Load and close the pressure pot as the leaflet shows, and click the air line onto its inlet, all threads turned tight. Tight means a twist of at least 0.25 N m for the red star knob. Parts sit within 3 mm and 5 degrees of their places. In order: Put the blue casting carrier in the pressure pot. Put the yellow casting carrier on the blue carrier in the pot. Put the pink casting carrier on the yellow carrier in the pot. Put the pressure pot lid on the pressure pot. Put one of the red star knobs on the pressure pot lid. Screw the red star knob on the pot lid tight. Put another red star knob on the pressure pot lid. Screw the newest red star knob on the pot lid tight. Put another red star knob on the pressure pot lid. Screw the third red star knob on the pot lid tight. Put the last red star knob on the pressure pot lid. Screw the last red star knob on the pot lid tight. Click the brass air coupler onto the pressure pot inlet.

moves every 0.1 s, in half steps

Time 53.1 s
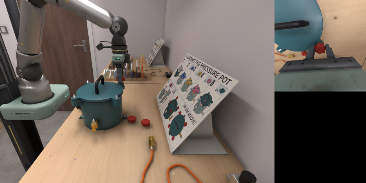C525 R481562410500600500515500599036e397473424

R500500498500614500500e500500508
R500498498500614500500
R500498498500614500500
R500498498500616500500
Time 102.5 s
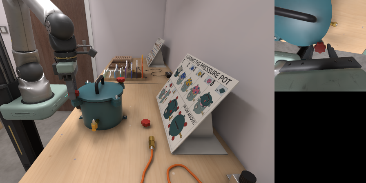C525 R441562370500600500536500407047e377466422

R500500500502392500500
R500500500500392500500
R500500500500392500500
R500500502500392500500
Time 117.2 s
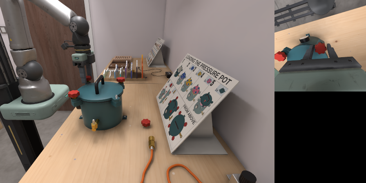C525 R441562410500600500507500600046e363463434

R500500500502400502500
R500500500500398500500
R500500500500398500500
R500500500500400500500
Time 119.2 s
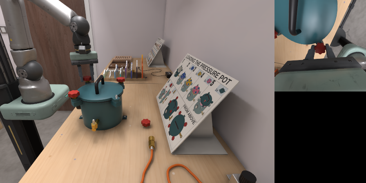C525 R441562410500600500408500461036e364463434

R500500498500614500500
R500500498498614500500
R500500498498614500500
R500500498500616500500
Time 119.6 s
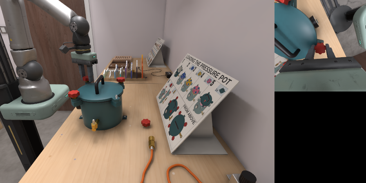C525 R441562410500600500417500555036e364463434

R500500498500616500500
R500500498500614500500
R500500498500614500500
R500500498500616500500
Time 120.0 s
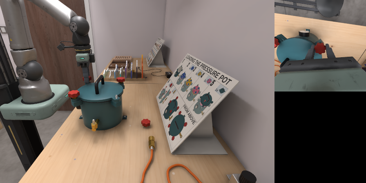C525 R441562410500600500490500600036e364463434

R500500498500616500500
R500500498500614500500
R500500498500614502500
R500500498500616502500
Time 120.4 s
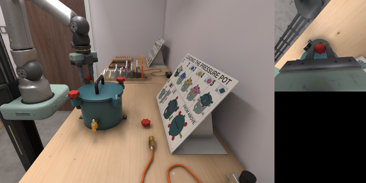C525 R441562410500600501571500570036e364463434

R500500498498616500500
R500500498498616500500
R500500498500614500500
R500500498500614500500
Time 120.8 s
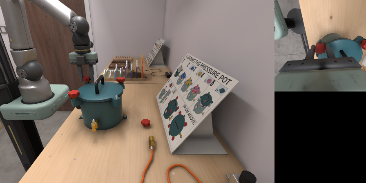C525 R441562410500600500599500489036e364463434

R500500498500614502500
R500500498500616502500
R500500498500616500500
R500498498498610500500
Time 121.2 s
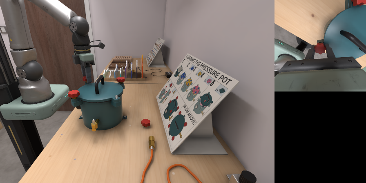C525 R441562410501600501563500422036e364463434

R500498498498590502500
R500498498500560500510
R500498498500510500500
R500498498500460500500
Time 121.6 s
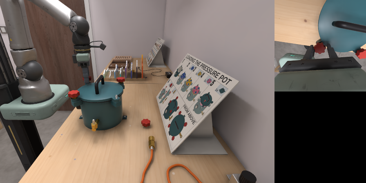C525 R441562410500600500529500404046e364463434

R500500500500420500500
R500500500500396500500
R500500500500388500500
R500500500500386500500
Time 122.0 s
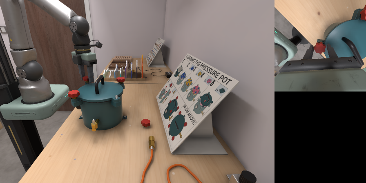C525 R441562410500600500589500454046e364463434

R500500500500384500500
R500500500500384500500
R500500500500386500500
R500500500500386500500
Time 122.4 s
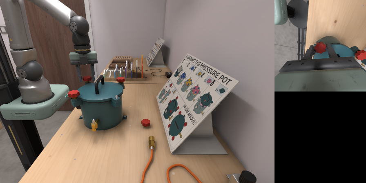C525 R441562410500600500592500540046e364463434

R500500500500386500500
R500500500500386500500
R500500500500386500500
R500500500500386502500
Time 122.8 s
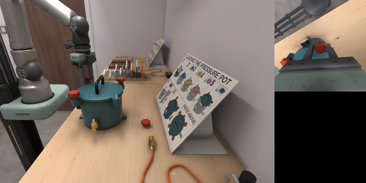C525 R441562410500600500527500596046e364463434

R500500500500386502500
R500502500500384500500
R500500500500384498500
R500500500500386500500
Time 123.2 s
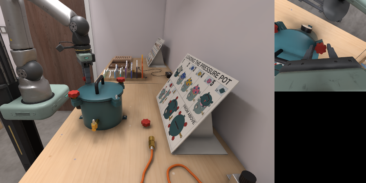C525 R441562410500600500451500587046e364463434

R500500500500386500500
R500500500500386500500
R498500500500386500500
R500500500500386500500
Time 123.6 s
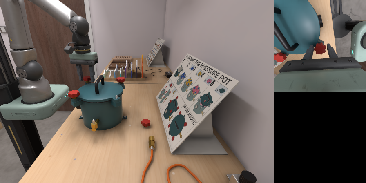C525 R441562410500600500400500507046e364463434

R500500500500386500500
R500500500500390500500
R500500500500410500500
R500500500500436500500
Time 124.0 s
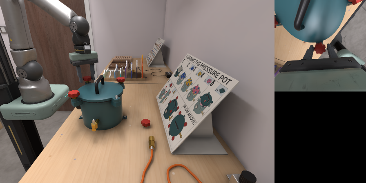C525 R441562410500600500423500437046e364463434

R500500500500466500500
hold
R500500500500498500500
hold
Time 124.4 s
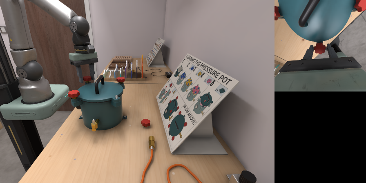C525 R441562410500600500429500429046e364463434

hold
R500500500500526500485
R500500500500554500500
R500500500500582500500
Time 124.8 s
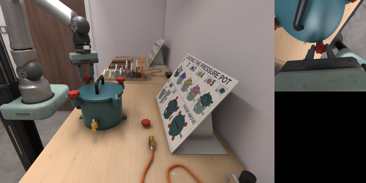C525 R441562410500600500412500452037e364463434

R500500498500604500500
R500500498500614500500
R500500498500616500500
R500500498500616500500
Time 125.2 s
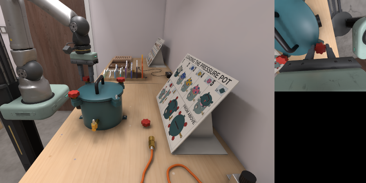C525 R441562410500600500407500536037e364463434

R500500498500616500500
R500500498500616500500
R500500498498614500500
R500500498500614500500
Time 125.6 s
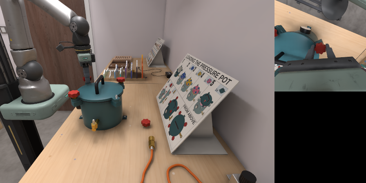C525 R441562410500600500469500595037e364463434

R500500498500616500500
R500500498500616500500
R500498498500614500500
R500498498500614502500
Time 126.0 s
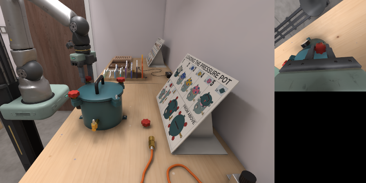C525 R441562410500600500554499584037e364463434

R500498498500616502500
R500498498500616500500
R500498498498614500500
R500498498498614500500
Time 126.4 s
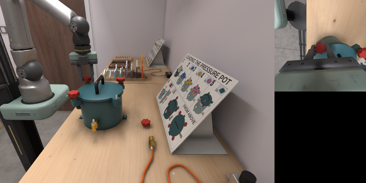C525 R441562410500600500599500511037e364463434

R500498498500616500500
R500498498500616502500
R500498498500614502500
R500498498500614502500
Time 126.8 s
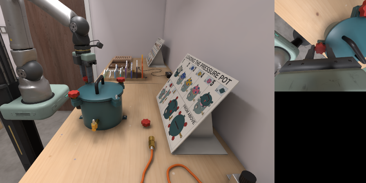C525 R441562410501600500571500430037e364463434

R500498498500612502500
R500498498500590502500
R500498498500560502510
R498498498500510500509
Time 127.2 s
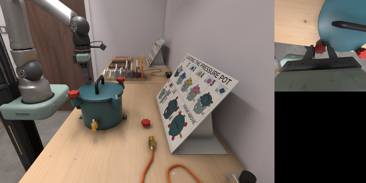C525 R441562410500600500522500402047e364463434

R498498498500460500500
R500500500500422502500
R502500500500396502500
R500500500500386500500
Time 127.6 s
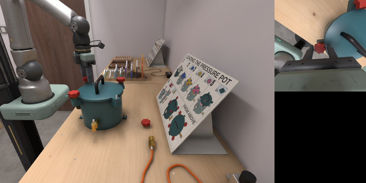C525 R441562410500600500576500436046e364463434

R500500500502386500500
R500500500502386500500
R500500500500386500500
R498500500500386500500
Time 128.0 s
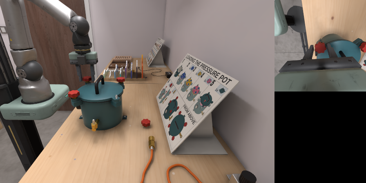C525 R441562410500600500598500518046e364463434

R500500500500384500500
R500500500500384500500
R500500502500386500500
R500500500500386500500
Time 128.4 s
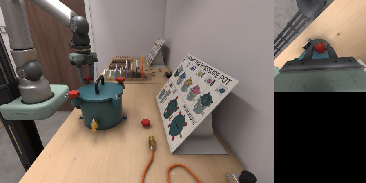C525 R441562410500600500548500588046e364463434

R500500500500386500500
R500500500500386500500
R500500500500384500500
R500500500500384500500
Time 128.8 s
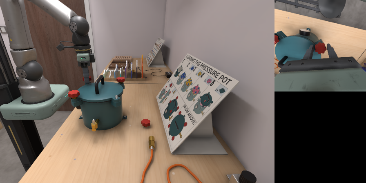C525 R441562410500600500461500592046e364463434

R500500500500386500500
R500500500500386500500
R500500500500386500500
R500500500500386500500
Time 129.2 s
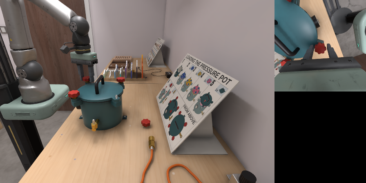C525 R441562410500600500404500528046e364463434

R500500500500386500500
R500500500500386500500
R500500500500390500500
R500500500500410500500
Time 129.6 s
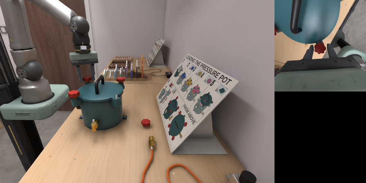C525 R441562410500600500415500447046e364463434

R500500500500436500500
R500500500500466500500
hold
hold
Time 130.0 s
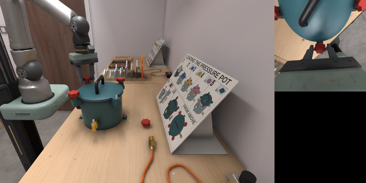C525 R441562410500600500429500430046e364463434

R500500500500524500486
R500500500500552500500
R500500500500582500500
R500500498500604500500
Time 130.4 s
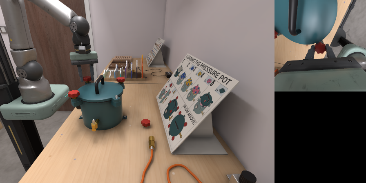C525 R441562410500600500408500461037e364463434

R500500498500614500500
R500500498500616500494
R500500498500614500500
R500500498500614500500
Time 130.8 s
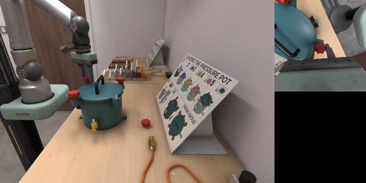C525 R441562410500600500417500555037e364463434

R500500498500616500500
R500500498500616500500
R500500498500616500500
R500500498500614500500
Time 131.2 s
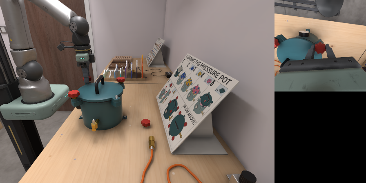C525 R441562410501600500491500600037e364463434

R500500498500614502500
R500500498500614502500
R500500498500616500500
R500498498500616500500
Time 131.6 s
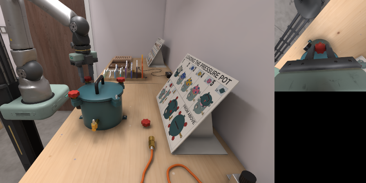C525 R441562410500600500572499570037e364463434

R500498498500614500500
R500498498500614500500
R500498498500614500500
R500498498500614500500
